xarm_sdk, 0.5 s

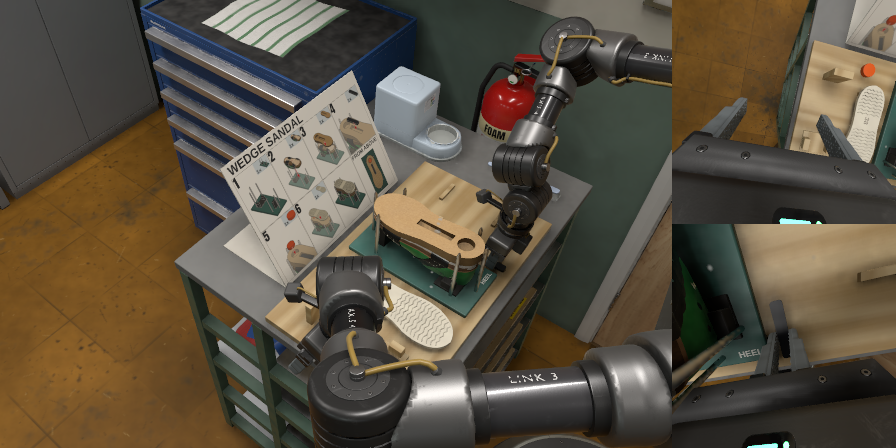R 417 -172 36, 14 -1 -99, -10 -100 0, 15. L 579 271 167, 39 -4 -92, -11 -99 0, 98. Base. Camera 251 726 1096, 36 -56 -74, -85 -53 0
right.set_servo_cartesian([417.4, -172.4, 36.3, -180.0, -8.2, -5.6])
right.set_gripper_position(116)
left.set_servo_cartesian([579.5, 271.4, 167.1, 179.9, -23.1, -6.3])
left.set_gripper_position(758)
base.move(0.0, 0.0, 0.0)

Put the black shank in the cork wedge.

right.set_servo_cartesian([418.9, -171.5, 119.6, -179.8, -7.9, -5.8])
right.set_gripper_position(1)
left.set_servo_cartesian([579.4, 271.4, 167.2, 179.9, -23.1, -6.3])
base.move(0.1, 0.0, 0.0)
